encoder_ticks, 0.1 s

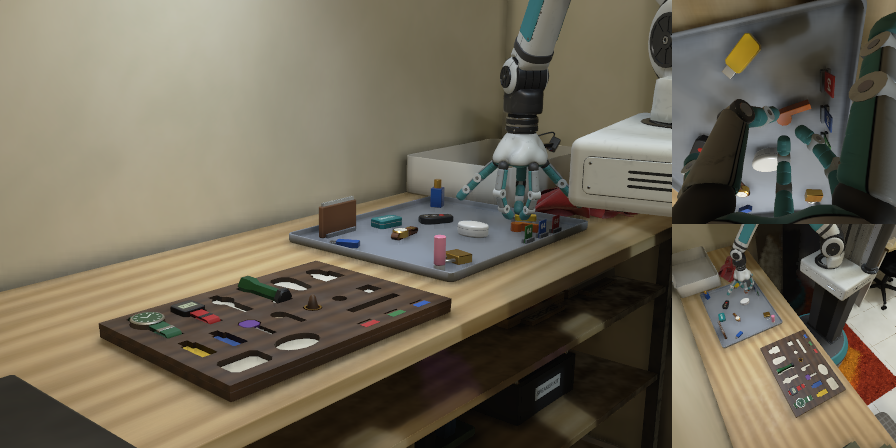R joints 43 39 110 1 31 -150, 419 -338 825, 0 1 -100, -27 96 1, 29, tips 0 -23 146, 112 -37 130, 14 18 146, -13 18 147, -113 -37 129. Torso joints 680. Base. Camera -108 1140 1179, 52 -82 -24, -85 -53 -1
2542,2489,3302,2054,2403,346,29,0,-23,146,112,-37,130,14,18,146,-13,18,147,-113,-37,129,680,0,0,2048

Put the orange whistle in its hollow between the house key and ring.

2541,2491,3303,2052,2400,349,29,0,-23,146,113,-37,129,13,18,146,-14,18,147,-113,-36,129,680,0,0,2048
